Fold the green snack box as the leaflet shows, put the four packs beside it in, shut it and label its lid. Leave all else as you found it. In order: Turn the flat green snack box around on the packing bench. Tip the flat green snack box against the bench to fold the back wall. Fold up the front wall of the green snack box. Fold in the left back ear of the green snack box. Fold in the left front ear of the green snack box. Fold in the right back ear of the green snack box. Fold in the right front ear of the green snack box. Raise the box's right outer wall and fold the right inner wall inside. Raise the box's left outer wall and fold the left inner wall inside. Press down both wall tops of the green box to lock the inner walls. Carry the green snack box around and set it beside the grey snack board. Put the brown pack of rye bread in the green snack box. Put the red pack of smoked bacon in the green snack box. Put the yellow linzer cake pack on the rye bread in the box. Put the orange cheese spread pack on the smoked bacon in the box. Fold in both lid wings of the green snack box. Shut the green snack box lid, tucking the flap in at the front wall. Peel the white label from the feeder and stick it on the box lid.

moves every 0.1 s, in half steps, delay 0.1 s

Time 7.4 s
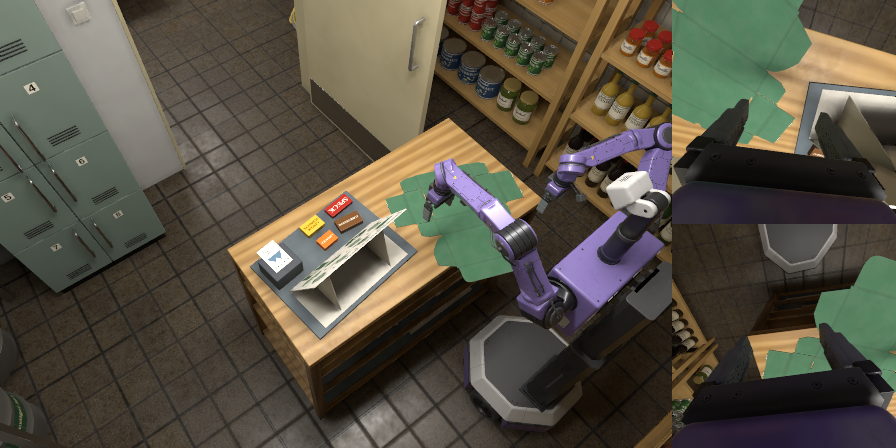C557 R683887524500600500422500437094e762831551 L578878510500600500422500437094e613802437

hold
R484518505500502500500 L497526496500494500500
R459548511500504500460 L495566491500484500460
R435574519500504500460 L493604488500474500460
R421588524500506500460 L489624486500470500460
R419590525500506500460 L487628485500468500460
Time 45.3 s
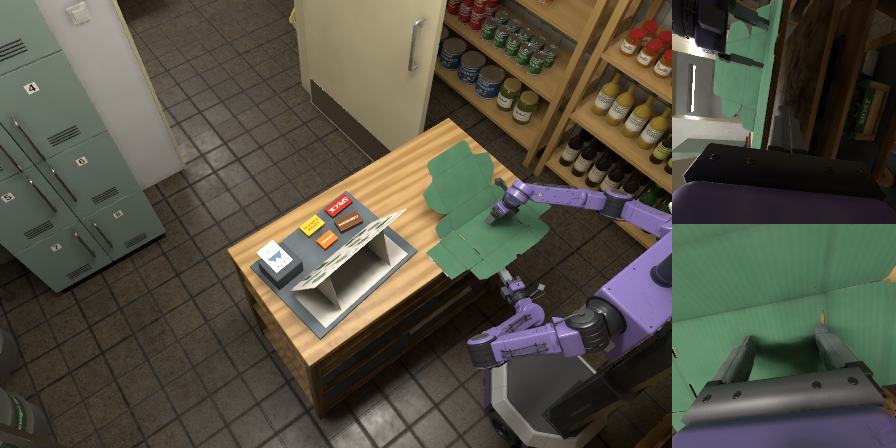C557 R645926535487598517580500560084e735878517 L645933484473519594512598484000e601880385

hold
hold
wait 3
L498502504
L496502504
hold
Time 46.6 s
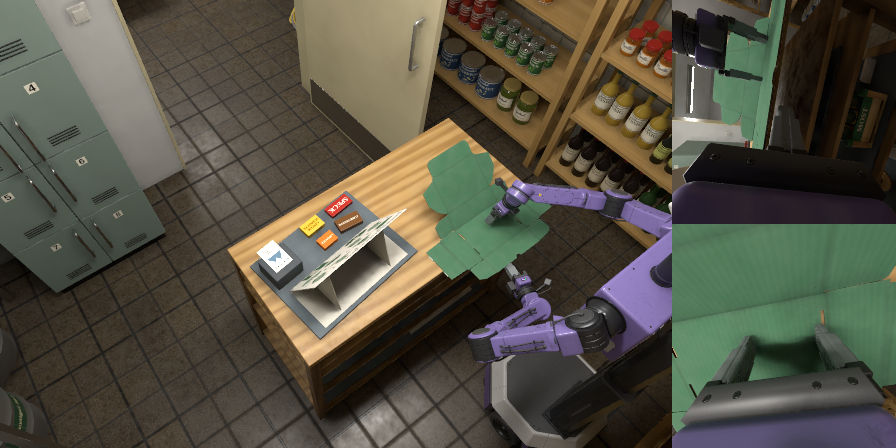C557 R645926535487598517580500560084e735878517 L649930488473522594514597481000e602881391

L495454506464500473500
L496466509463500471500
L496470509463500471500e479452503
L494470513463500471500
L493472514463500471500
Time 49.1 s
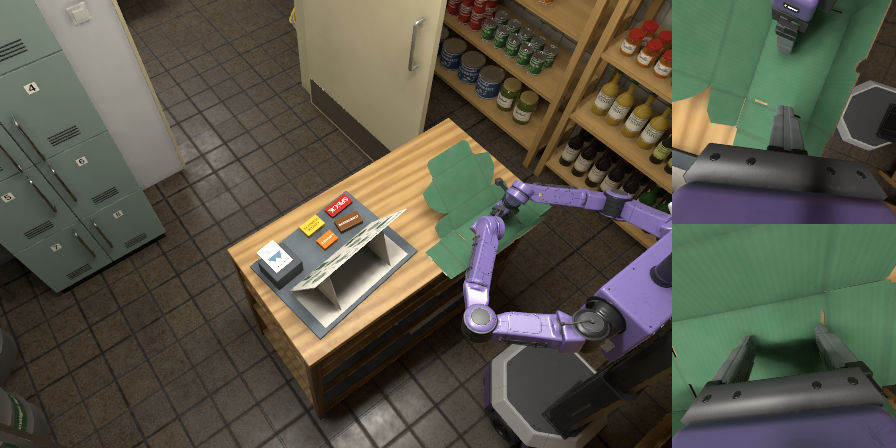C557 R645926535487598517581500559084e735878517 L620903500513590542574520435000e592851396

L448518515497458479500e503520499
L448520515497456479500
L447518516497456479500
L448518515498456477500
L450518516498458477500
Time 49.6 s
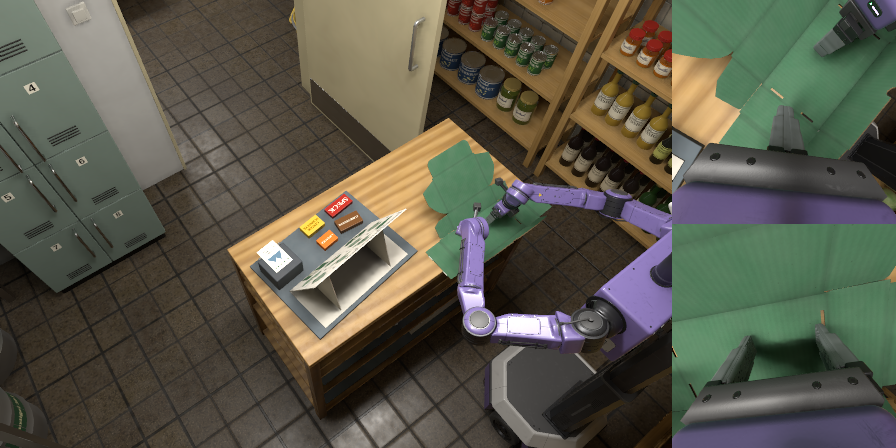C557 R645926535487598517581500559084e735878517 L609906503514589544592505461000e593854395

L450518516497458479500
L450518516497458479500
L450518516495456478500
L448518515495456478500
L448518515497458479500
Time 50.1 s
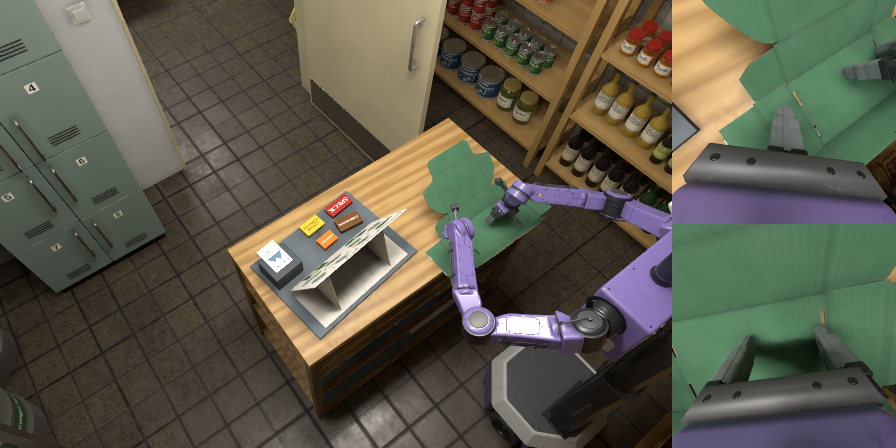C557 R645926535487598517581500559084e735878517 L597910506514587547599487495000e594857397

L448518515497458479500
L448520515497458479500
L450518516498456477500
L448518515497456479500
L449520517497458479500
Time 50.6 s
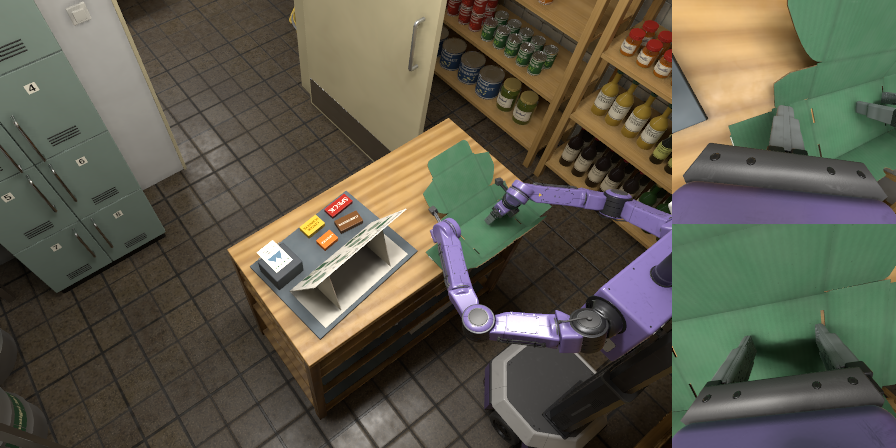C557 R645926535487598517581500559084e735878517 L588913509513586549594473522000e594859400

L450526524497458479500
L450546542497458479500
L455562560498462481500
L470556552498474486500
L484534532499486493500
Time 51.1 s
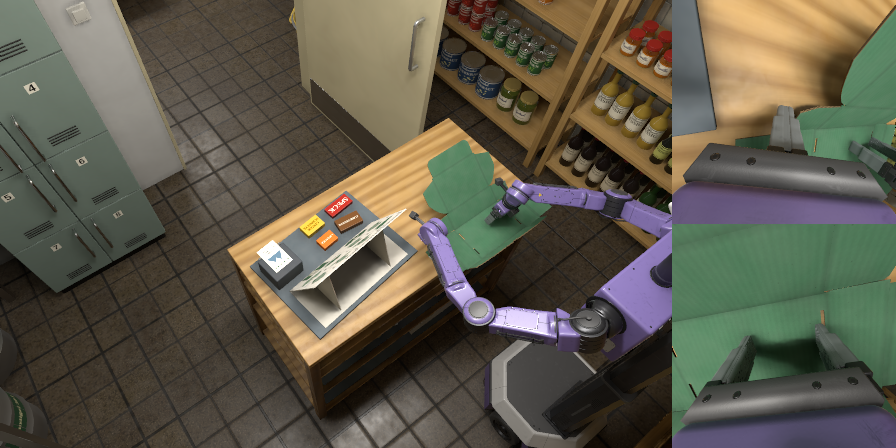C557 R645926535487598517581500559084e735878517 L578920515512585551577460549000e597863408

hold
hold
hold
hold
hold
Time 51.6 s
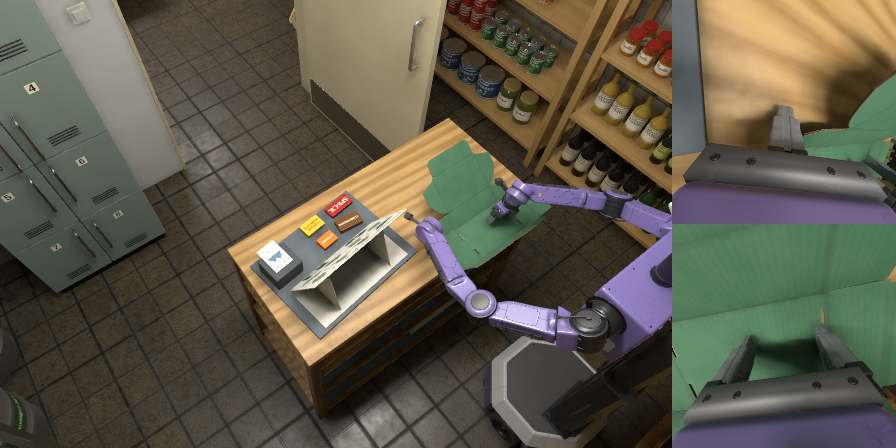C557 R645926535487598517581500559084e735878517 L576924519511585551572457554000e600864414

hold
L499504502
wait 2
L523500520496504489500
L544494533495510482500
L555476520498508481500
L549456491502504487500e484498465
L554442476508500493500
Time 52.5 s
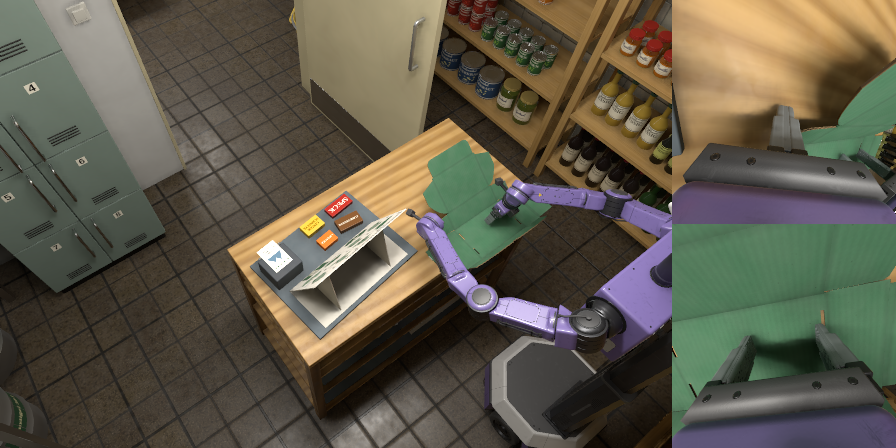C557 R645926535487598517581500559084e735878517 L582922521520585549571453552000e600864415

L566442479511498496500
L574450494513494497500
L579460508515494496500
L581474522513494497500
L582488534511496496500
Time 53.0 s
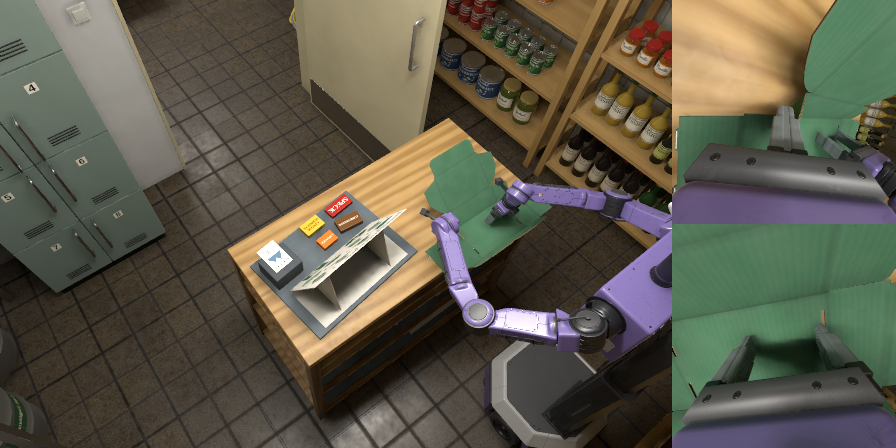C557 R645926535487598517581500559084e735878517 L594912518520580556568447550000e596864405

L578506545
L569522554
L558536564
L542542565
L525534548
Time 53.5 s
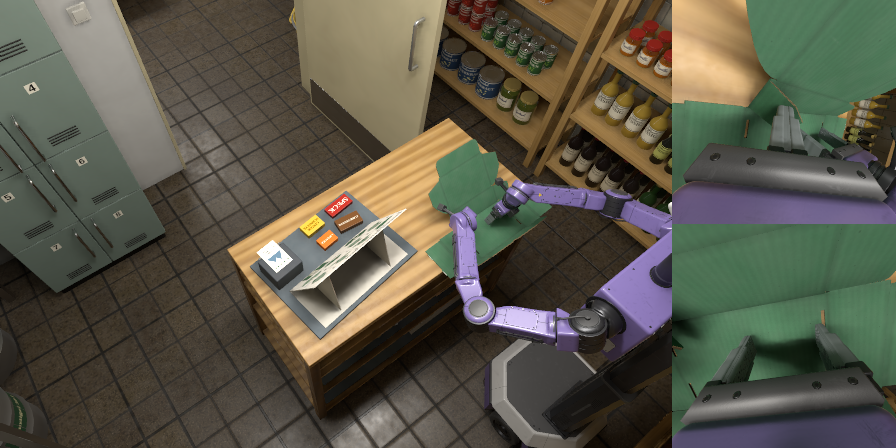C557 R645926535487598517581500559084e735878517 L610912527521577560567444549000e599866410

L507518521
L484486479
L460464440
L431460423497500501500
L415472420e475484425
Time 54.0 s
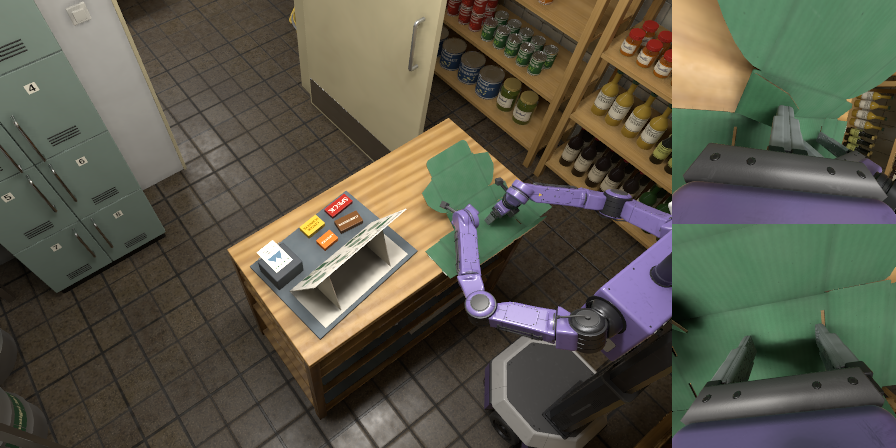C557 R645926535487598517581500559084e735878517 L611914529521577560567444549000e600866412

L430488412502500496500
L461502398508498493500
L490510384513496491500
L507512377513496491500
L515514374516496490500
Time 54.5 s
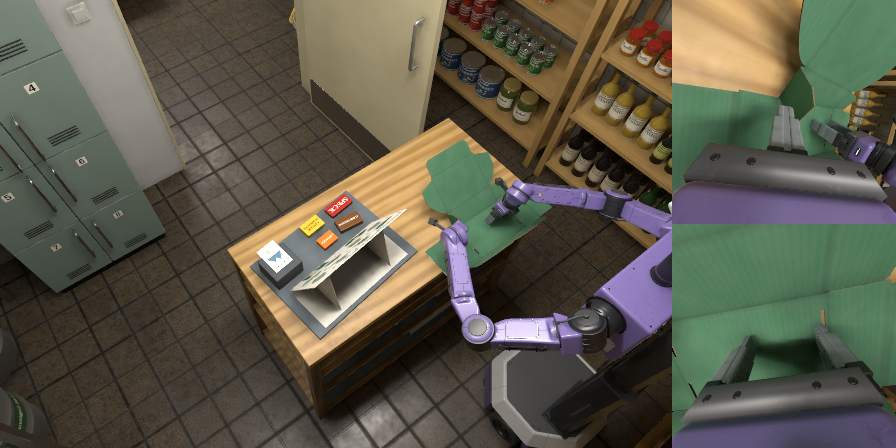C557 R645926535487598517581500559084e735878517 L599911509522575563565441548000e595865391

L520514374516494490500
L529518374514494489500
L538520378511496492500
L550528384507498495500
L561534394
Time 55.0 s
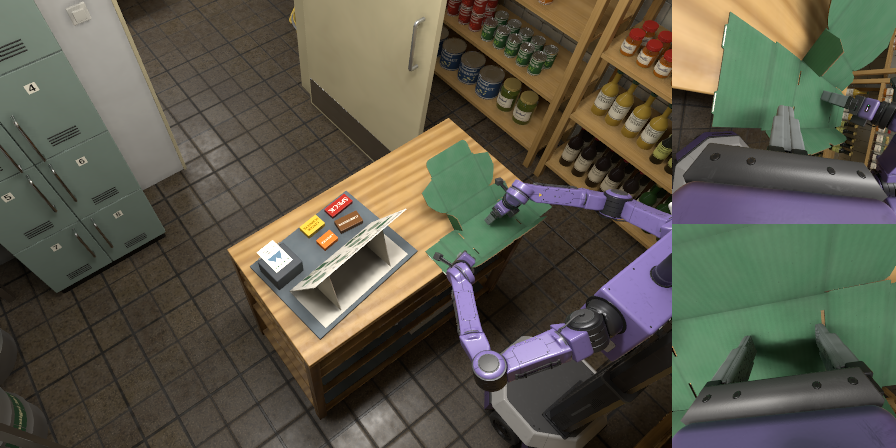C557 R645926535487598517581500559084e735878517 L604913482523566571559432544000e598857362

L574536423
L578532458499502497500
L564516511496504498500
L540500555492506498500
L509480580485510499500e475560564
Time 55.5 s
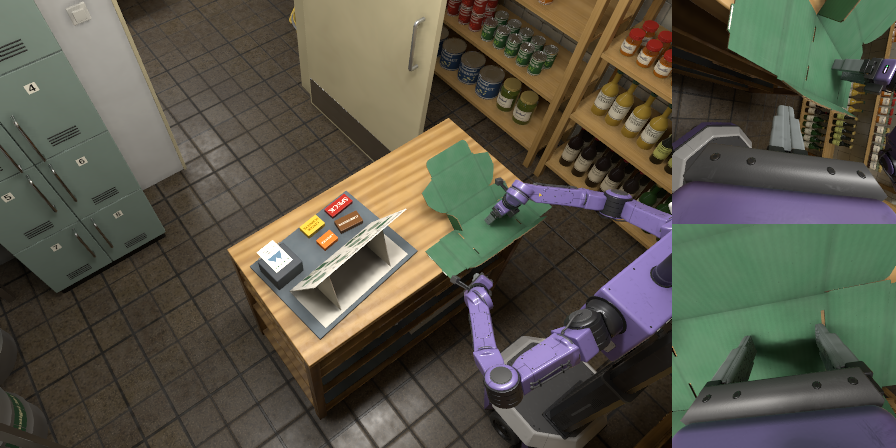C557 R645926535487598517581500559084e735878517 L619919468525565572558431543000e600851354

L488468588479516498500e474564581
L485462589472520497500
L494462593469522496500
L516470595466524497500
L531478591466522497500
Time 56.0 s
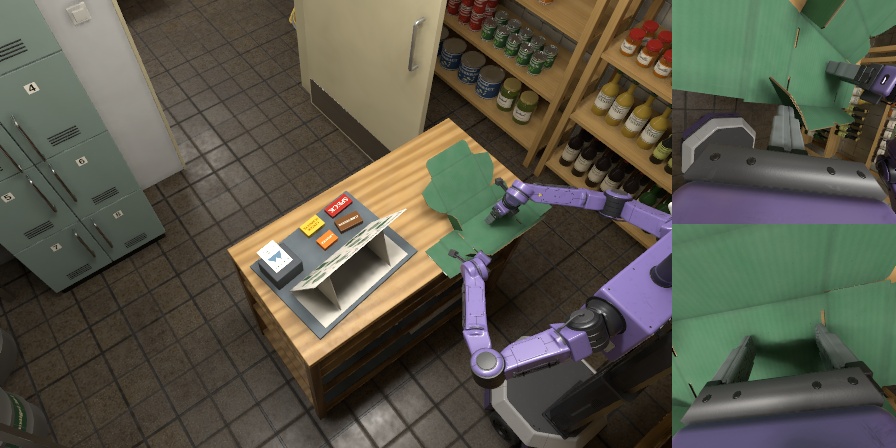C557 R645926535487598517581500559084e735878517 L619914484533575558562437546000e596861369

L552492575474518498500
L569504554483510498500
L584516528
L586522507
L563518498
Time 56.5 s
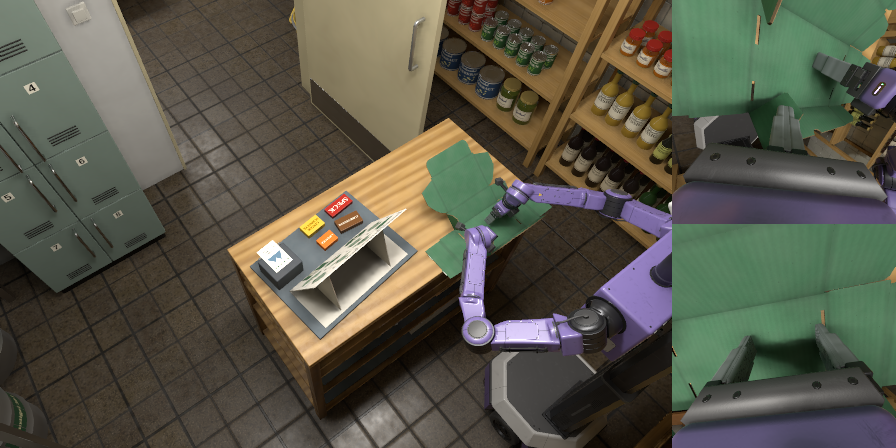C557 R645926535487598517581500559084e735878517 L630912498539583540567444549000e595866393

L526510497
L469494505e500500496
L424484505e496492489
L403482488504498500500
L408486466509492500500
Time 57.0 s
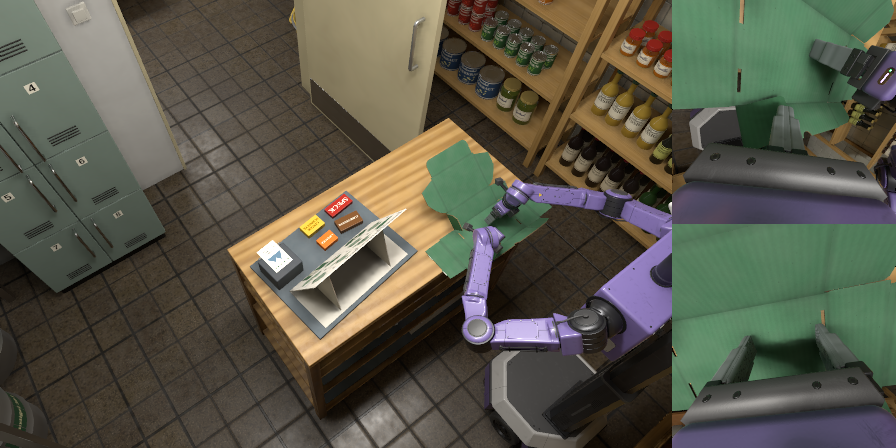C557 R645926535487598517581500559084e735878517 L633913498539583540567444549000e596867394

L429482454511484501500
L452474456506474501500
L469460472497468501500
L480454486489464499500
L481454502483462498500
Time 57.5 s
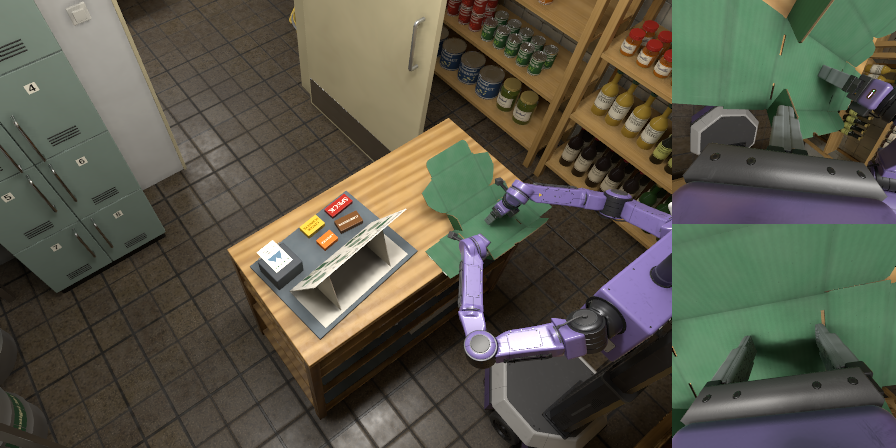C557 R645926535487598517581500559084e735878517 L618907490532581549559443557000e594861379

L480458513479460497540
L480468523479460497540
L478474531479460497540
L479480534479460498511
L476480535479460498500
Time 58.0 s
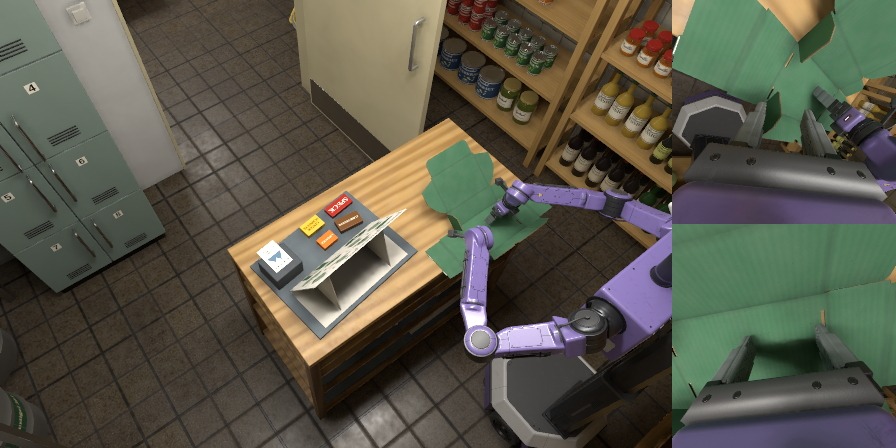C557 R645926535487598517581500559084e735878517 L615899492521587545541450576049e593858385

L476480535479460497500e501494561
L477480533481462497500
L485486526487474498500
hold
hold
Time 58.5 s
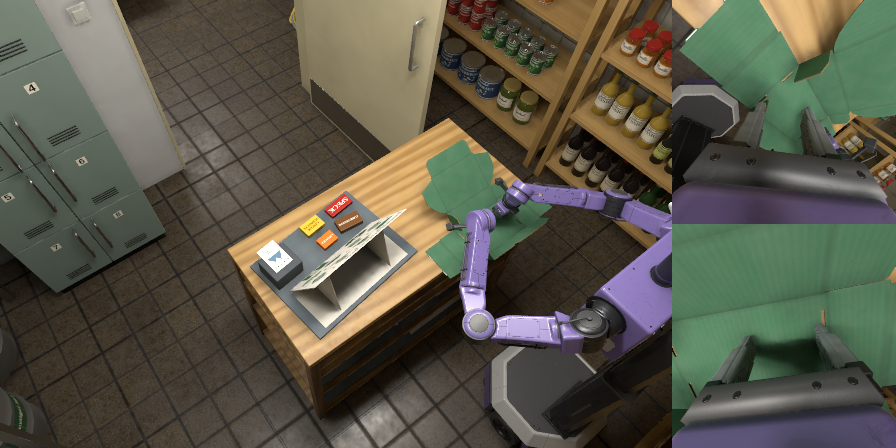C557 R645926535487598517581500559084e735878517 L611895499511592537517461591050e593857396

hold
hold
L504508511493486496500
L509512518487474496500
L516514526481464493500
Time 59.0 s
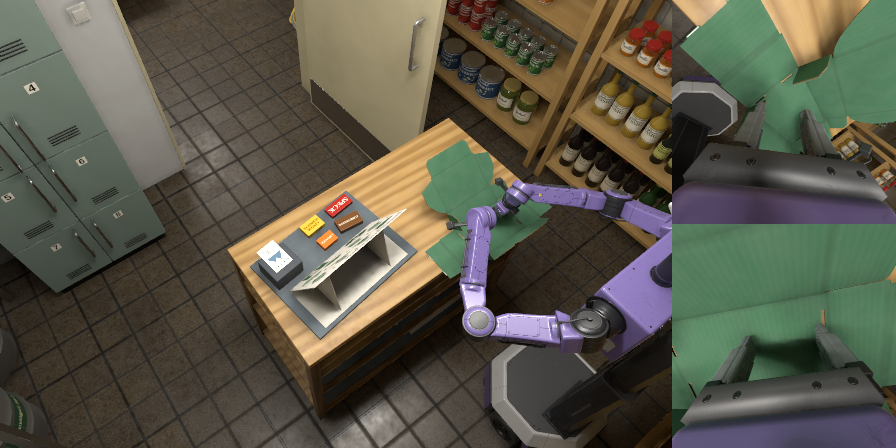C557 R645926535487598517581500559084e735878517 L611895500510593534509465593050e594856400

L518512527481460493500
L518514527479460492500
L518514527479460492500
L518514527479460492500
L518514527482460491500
